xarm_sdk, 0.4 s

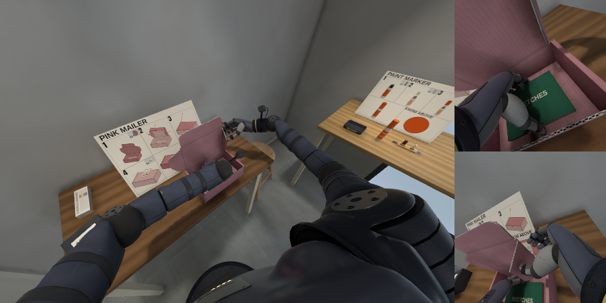R 601 -287 175, -1 92 -39, 100 1 0, 48, tips 15 14 124, 21 77 125, 4 77 125, -12 77 122, -27 79 109. L 514 -193 19, 3 -14 -99, -98 -20 0, 96, tips 15 13 123, 21 -103 125, 4 -103 125, -12 -103 121, -28 -97 106. Base. Camera 117 -37 648, 59 -32 -74, -48 -88 0
right.set_servo_cartesian([600.7, -287.3, 175.4, -179.3, -67.0, 89.9])
right.set_gripper_position(425)
right.move_thumb(14.8, 13.6, 124.5)
right.move_index(21.0, 76.5, 125.3)
right.move_middle(4.1, 76.9, 125.4)
right.move_ring(-12.4, 77.3, 121.7)
right.move_little(-27.4, 78.9, 109.4)
left.set_servo_cartesian([513.6, -193.3, 18.7, 180.0, -8.2, -78.7])
left.set_gripper_position(850)
left.move_thumb(14.9, 12.6, 122.5)
left.move_index(20.9, -103.2, 124.6)
left.move_middle(4.0, -102.9, 124.7)
left.move_ring(-12.5, -103.4, 121.5)
left.move_little(-27.7, -96.6, 106.3)
base.move(0.0, 0.0, 0.0)

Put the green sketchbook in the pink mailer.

right.set_servo_cartesian([604.1, -260.0, 188.9, -180.3, -74.9, 93.1])
right.set_gripper_position(434)
right.move_thumb(18.4, 13.1, 124.7)
right.move_index(21.0, 76.1, 125.4)
right.move_ring(-12.5, 77.2, 121.7)
left.set_servo_cartesian([514.0, -192.4, 8.4, 180.3, -7.9, -78.5])
left.set_gripper_position(754)
left.move_thumb(15.9, -10.4, 125.5)
left.move_index(20.6, -86.1, 127.7)
left.move_middle(4.1, -92.6, 125.8)
left.move_ring(-12.8, -99.9, 122.9)
left.move_little(-27.7, -96.6, 106.4)
